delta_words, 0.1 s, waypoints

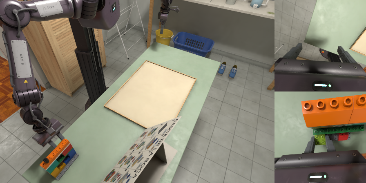R -346 742 340, 30 94 -17, -50 0 -87, 31. L 203 617 1227, 0 100 0, -22 0 -97, 110. Base. Camera 795, 1 74 68, 100 -1 0

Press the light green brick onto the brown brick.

R right 1 down 2 tipaway 0 close 31 L away 1 tipaway 0 B500500500
